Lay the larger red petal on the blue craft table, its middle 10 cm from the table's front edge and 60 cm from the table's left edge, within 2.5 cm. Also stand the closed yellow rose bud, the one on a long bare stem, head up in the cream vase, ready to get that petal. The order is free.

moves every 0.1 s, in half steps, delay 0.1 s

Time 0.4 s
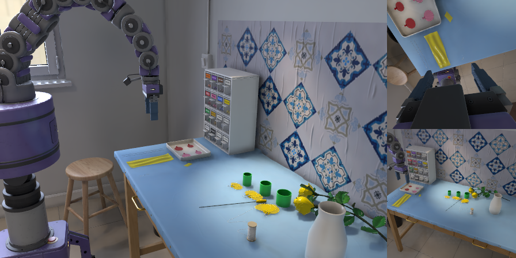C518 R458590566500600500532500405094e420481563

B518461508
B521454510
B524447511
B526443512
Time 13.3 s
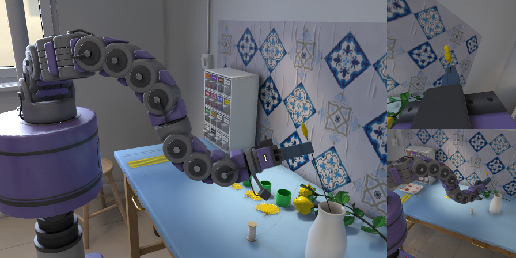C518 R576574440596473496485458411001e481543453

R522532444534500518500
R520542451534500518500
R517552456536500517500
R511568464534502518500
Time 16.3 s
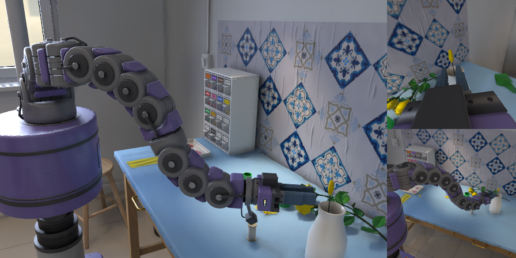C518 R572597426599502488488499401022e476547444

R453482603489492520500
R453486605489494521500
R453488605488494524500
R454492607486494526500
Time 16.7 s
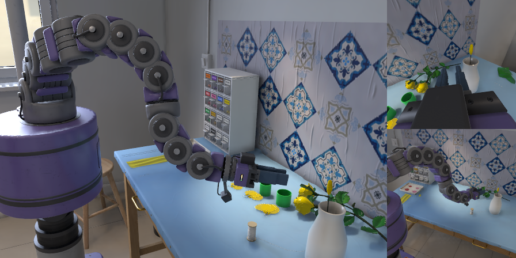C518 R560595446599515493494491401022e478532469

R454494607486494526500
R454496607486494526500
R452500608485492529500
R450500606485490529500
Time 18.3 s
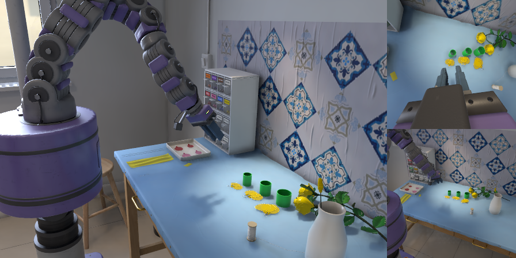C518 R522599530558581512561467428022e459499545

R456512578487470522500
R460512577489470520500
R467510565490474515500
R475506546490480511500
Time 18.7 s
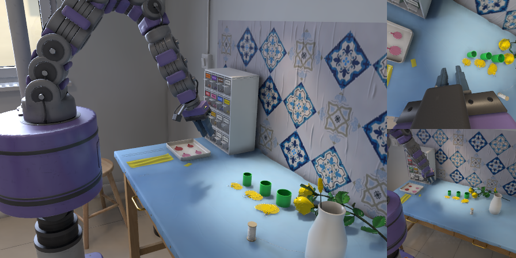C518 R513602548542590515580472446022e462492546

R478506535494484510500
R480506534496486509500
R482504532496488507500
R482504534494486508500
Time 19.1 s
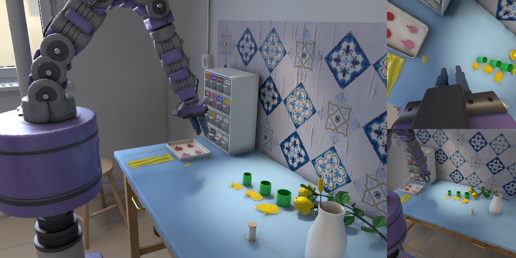C518 R508604557533593515588476459022e467489542

R479508539492484508500e523514471
R476512542492482508500e516522490
R473510546492482510500e508522508
R468510560490476511500e503526528
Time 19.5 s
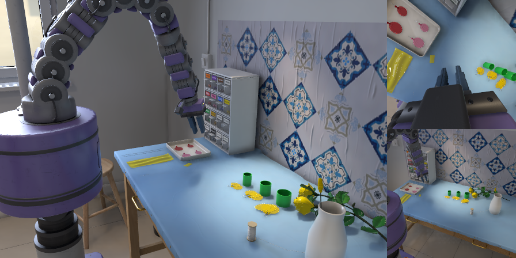C518 R504606565526596513593479470022e471491537

R462516574489470513500
R456522584487468514500
R455522587487466514500
R453526589487466514500
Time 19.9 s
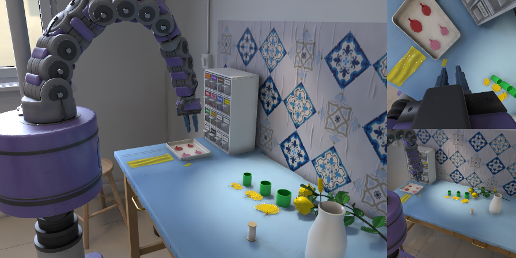C518 R497610580513599510599488491022e471498545

R452530591487466514500
R454534593488466509500
R454538593491466506500
R455542595497468503500
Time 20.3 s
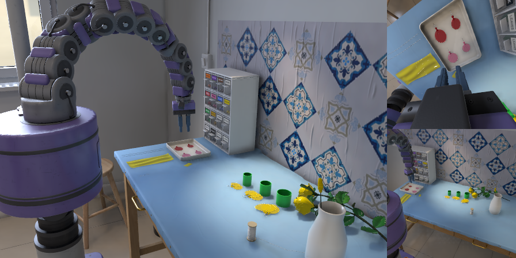C518 R487617599501600502599499517022e463507568

R458546592500470500500
R461556581500474500500
R469562570501480498500
R479560545501488498500
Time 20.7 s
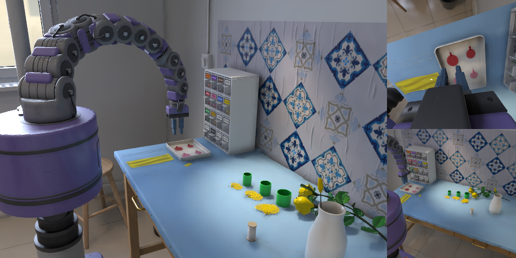C518 R479628619499600500593501538022e453519590

R491544521502494499500
R497522505
R499504498502500499500
hold
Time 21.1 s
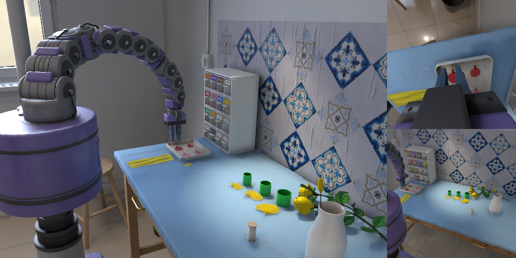C518 R476638626499600500590501543022e450529597

hold
R499498496
hold
R499496496
R500496494
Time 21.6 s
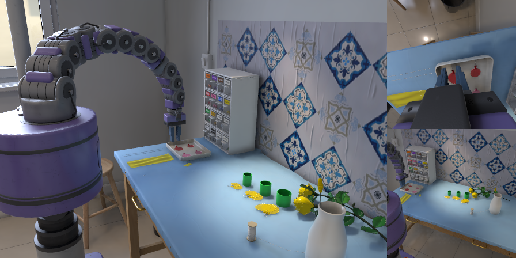C518 R476638626499600500590501543022e450529597

hold
hold
hold
R499500498
R501504496
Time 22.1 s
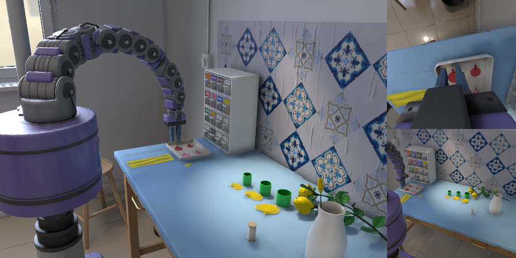C518 R476638625499600500590501543022e450529597

R501506496
R502508493499500498500
R502508493
R501508496
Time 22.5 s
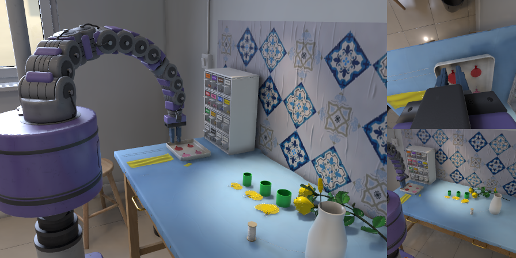C518 R476640625500600500590500543022e451530597

R499508498
R499508498
R499506498
R499506498
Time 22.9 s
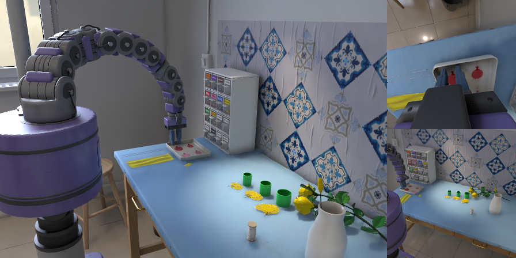C518 R476643624500600500590500543022e451533598

R498506499
R499506498
R499506498
R499508498
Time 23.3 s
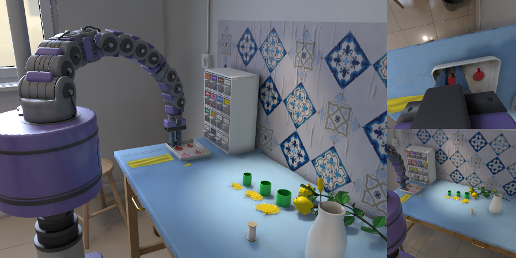C518 R476645624500600500590500543022e451534598

R499508498
R499496498
hold
hold
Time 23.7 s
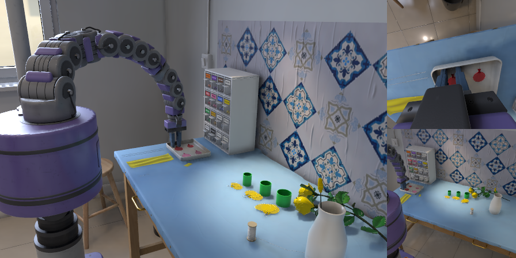C518 R476646624500600500590500543022e451535598

hold
hold
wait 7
R500494500
hold
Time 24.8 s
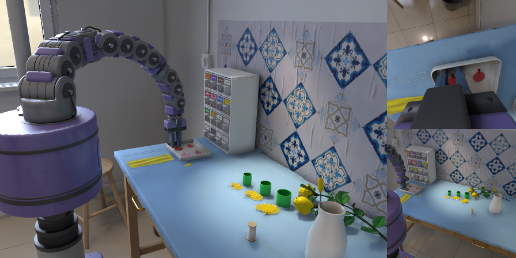C518 R476646624500600500590500543022e451535598

R499496498
hold
R499498496502500499485
hold
R499496498500500500500
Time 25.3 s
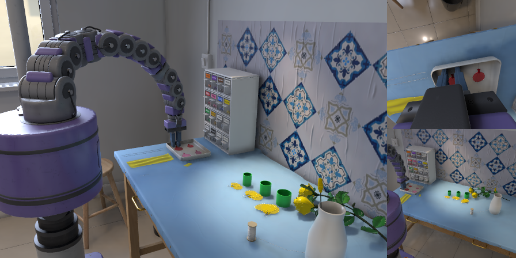C518 R476646625500600501590500543014e451534598

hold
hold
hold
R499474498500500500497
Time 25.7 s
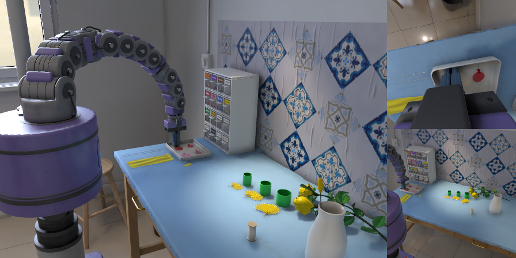C518 R476645625500600500590500543006e451534598

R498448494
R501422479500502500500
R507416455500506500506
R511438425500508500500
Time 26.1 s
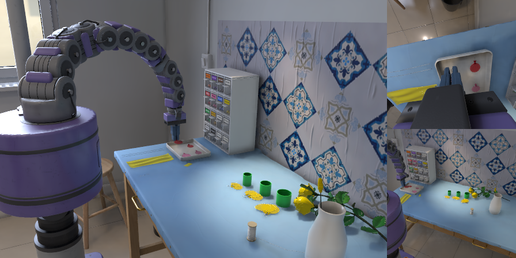C518 R477634622500600501591499542007e452526595

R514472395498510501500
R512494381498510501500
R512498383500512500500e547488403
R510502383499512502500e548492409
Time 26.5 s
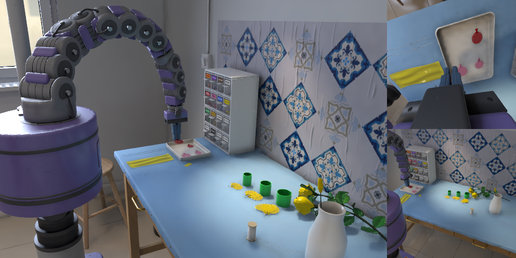C518 R479629601501600501593499536007e461514577

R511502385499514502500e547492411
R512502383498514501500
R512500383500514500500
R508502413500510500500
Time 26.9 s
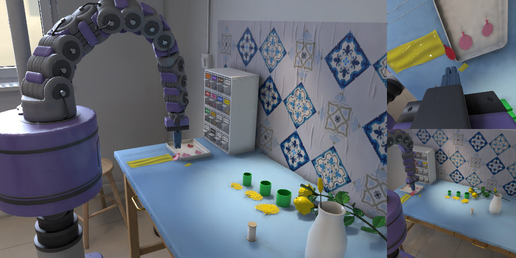C518 R481629577501600500596499526002e470511557

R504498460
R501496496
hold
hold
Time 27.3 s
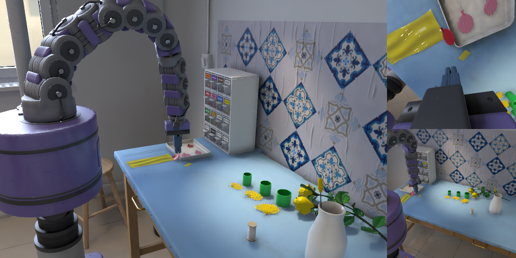C518 R482630569501600500597499523002e474510549

hold
R493496512500492500524
R488494526500484500500
R483494536500474500500
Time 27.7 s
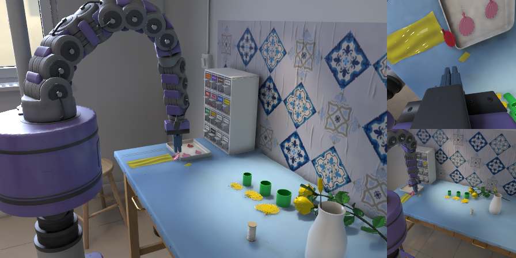C518 R482630571500600500596499527010e473510550

R481494538500468500500
R482494540500464500500
R481494538500462500500
R482496540500462500500
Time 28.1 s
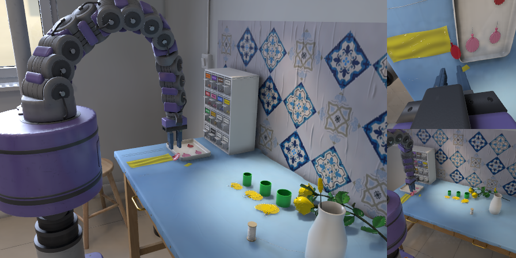C518 R478629580500600500587500549026e470510556

R483502544500464500500
R481516553500470500500
R477532554500480500500
R481540536500490500500
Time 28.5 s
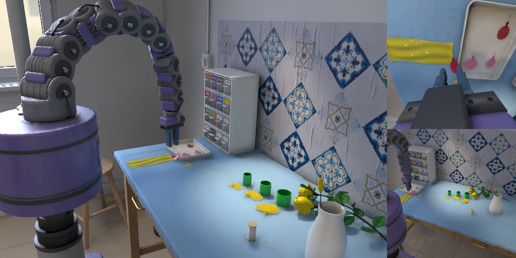C518 R475631590500600500573500569026e465513565

R491538515
R499520502
hold
hold
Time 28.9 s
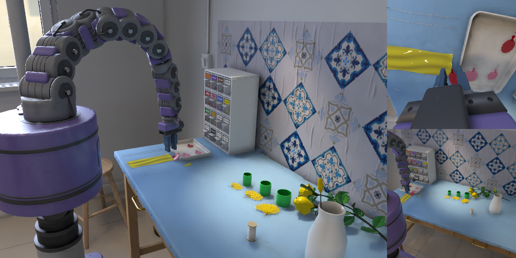C518 R473638594500600500571501571026e462520572

hold
hold
R497498497
R497500497
hold
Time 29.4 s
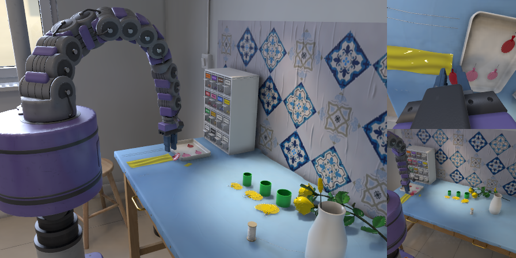C518 R473638594500600500571500571026e462520572

hold
hold
R499498496500500500485
R499500496502504499500
R497502497
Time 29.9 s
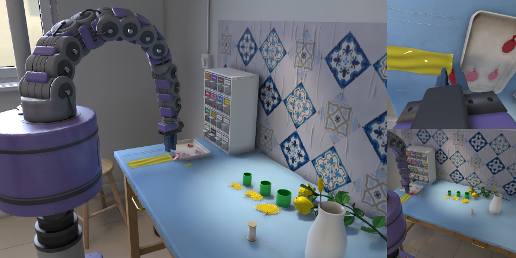C518 R473639594500600500571500570017e462520572

R497504495
R497506495
R499508496
R499508498
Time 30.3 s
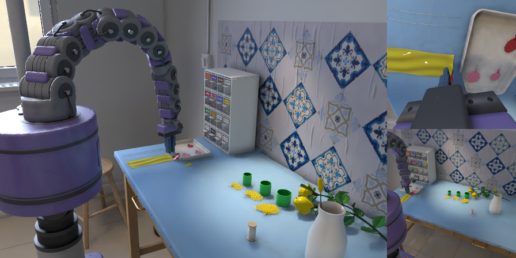C518 R472640594500600500572500569011e463522572

R499506498
R500506500
R500506500
R500506500
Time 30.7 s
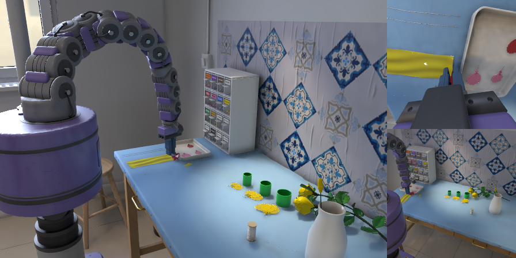C518 R473643594500600500572500569011e462524572

R499506498
R499508498
R499508498
R499506498
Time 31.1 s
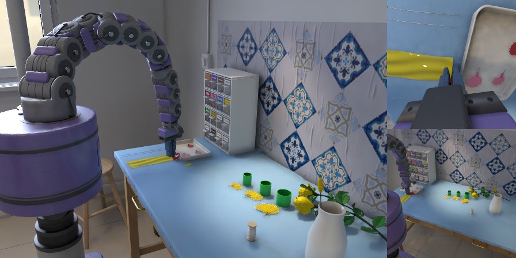C518 R473645594500600500572500569011e462526573

R499506496
R499508496
R499508498
R499496498
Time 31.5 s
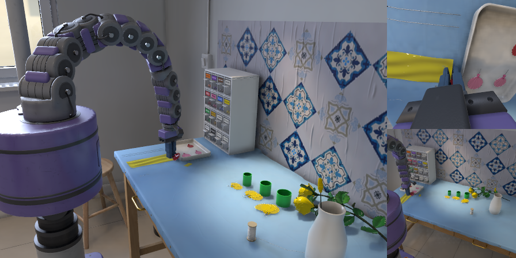C518 R473646594500600500572500569011e462527574

hold
hold
hold
hold
hold
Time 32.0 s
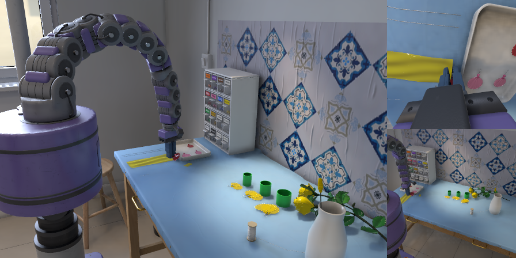C518 R473646594500600500572500569011e462527574

hold
R497494497
hold
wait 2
R499498498500500500497
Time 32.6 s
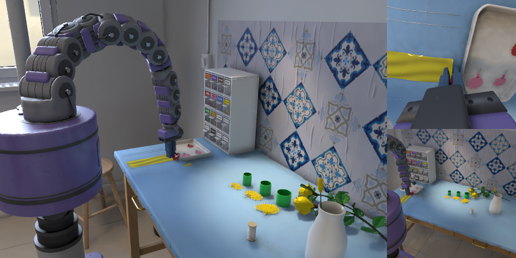C518 R473646594500600500572500569011e462527574

hold
hold
R499496496500500500497
hold
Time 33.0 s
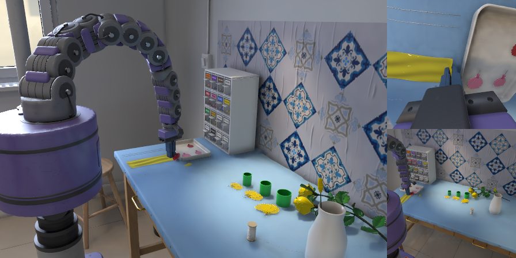C518 R473646594500600500572500569005e462527574

hold
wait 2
R501476496500500500507
R502454493
R504448491
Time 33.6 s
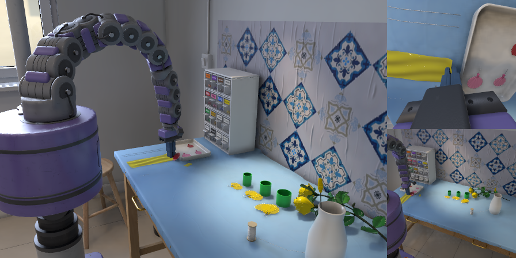C518 R473645594500600500572500569004e462526574

R502454491
R500472494
hold
hold
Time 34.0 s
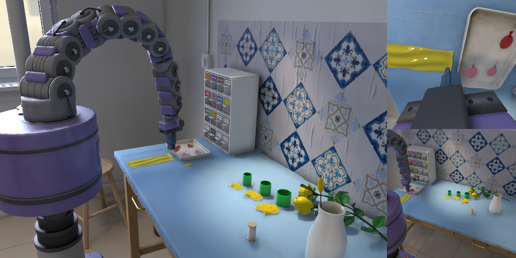C518 R474636593500600500572500569005e464518570

hold
hold
hold
R501488479
R505480455500502500500
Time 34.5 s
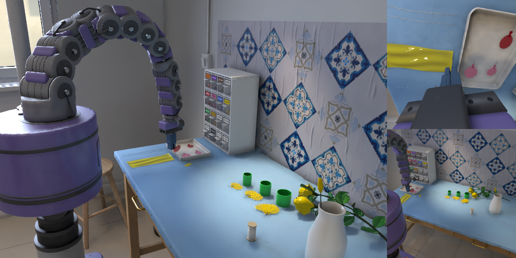C518 R474636593500600500572500569005e464518570

R510474429500504500500
R508472407500508500500
R511478394500510500500
R512488389501512502500e536484416
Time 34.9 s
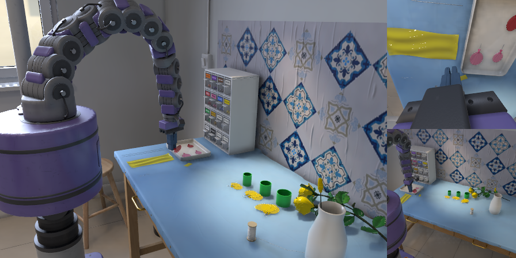C518 R476631580501600500574499567005e469512559

R514494391501514502500e532492419
R513498393500516500500e527496422
R513500391498516501500e525498429
R510502390498518501500e521500432
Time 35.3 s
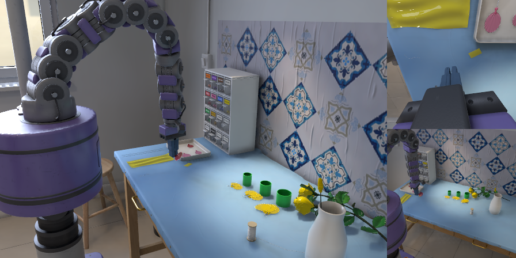C518 R479630557501600501581499559005e475509542

R515502393500518500500e521500430
R512502391500518500500e519502425
R512502389498516501500
R511500392498516501500
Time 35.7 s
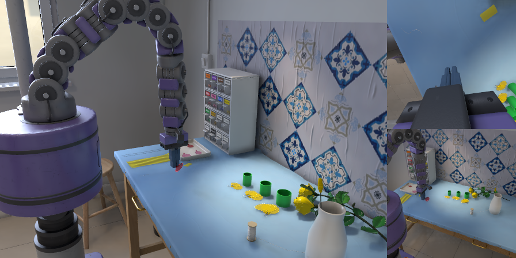C518 R482631534501600501588499548005e479508527

R513500391500516500500
R513502393500514500500
R514510395498514501500
R513520399498512499500
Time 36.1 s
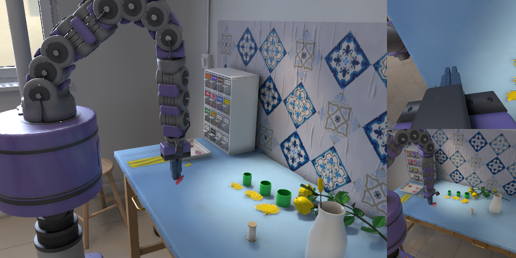C518 R485632511500600501593500538005e482509505

R509542425499510498500
R506558453
R503554479
R503536495
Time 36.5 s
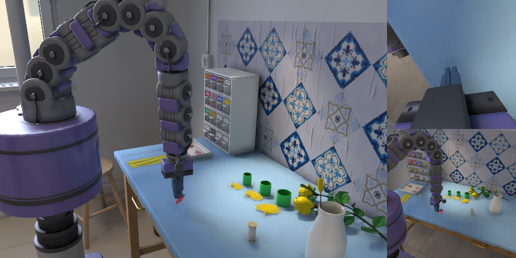C518 R487641494500600501595500531005e485518491

R499518502
hold
R497498503
R499496502500502500500
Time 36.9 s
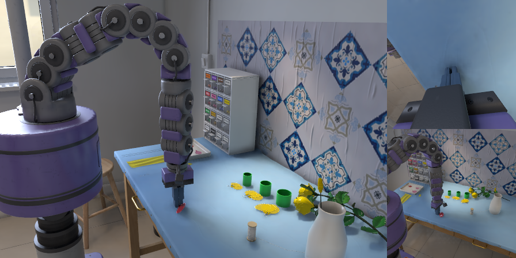C518 R487646493500600500595500531005e487523495

hold
hold
R496498501
hold
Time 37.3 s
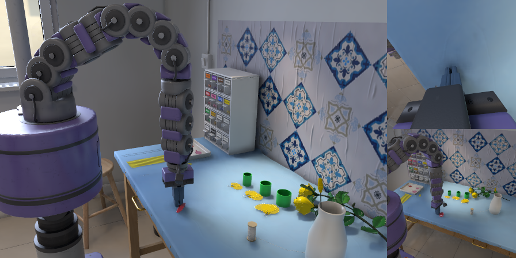C518 R487646493500600500595500530005e487523494

R496498501500500500540
R498498501500500500540
R498498501500500500540
R498496501500500500540
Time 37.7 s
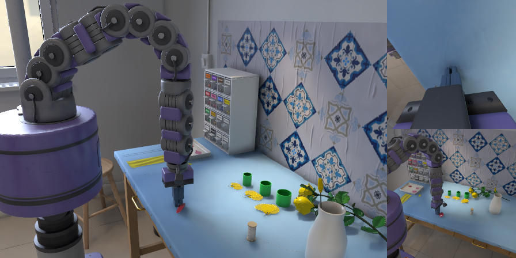C518 R487646493500600500595500530005e487523494

R496496501500500500540
R496498501499500498540
R498498501499500498540
R498498501500500500540
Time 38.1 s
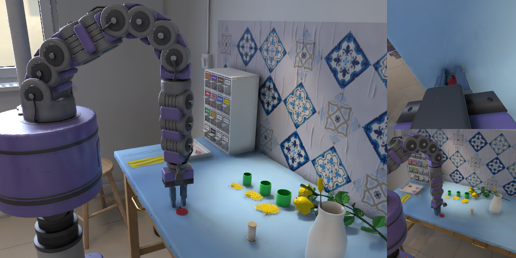C518 R487646493500600500595499530029e487523495

R498496501500500500540
R496498501500500500540
R496498501500500500538
hold
